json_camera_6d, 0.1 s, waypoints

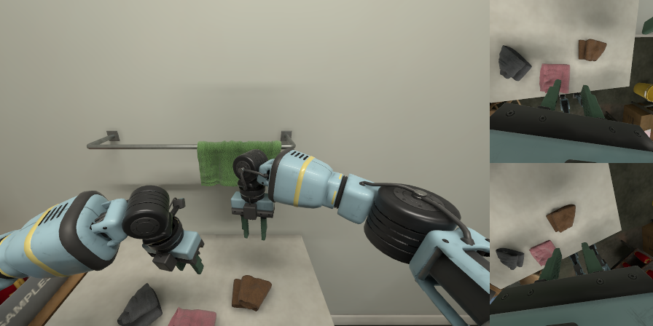R 29 203 530, 7 95 30, 96 2 -26, 39. L -133 251 449, 19 79 58, 95 0 -30, 39. Base. Head 0 24. Camera 1473, 0 -91 -41
{"right": {"position": [0.029, 0.203, 0.530], "rotation": [0.254, -0.309, 0.917, 0.965, 0.017, -0.262], "gripper": 0.039}, "left": {"position": [-0.133, 0.251, 0.449], "rotation": [0.237, -0.609, 0.757, 0.953, -0.004, -0.302], "gripper": 0.039}, "base": [0.000, 0.000, 0.000], "head": [-0.002, 0.419]}

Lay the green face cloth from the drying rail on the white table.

{"right": {"position": [0.039, 0.148, 0.506], "rotation": [0.412, -0.317, 0.854, 0.911, 0.166, -0.377], "gripper": 0.042}, "left": {"position": [-0.133, 0.183, 0.430], "rotation": [0.373, -0.581, 0.723, 0.921, 0.136, -0.365], "gripper": 0.042}, "base": [0.000, -0.001, 0.000], "head": [-0.002, 0.430]}
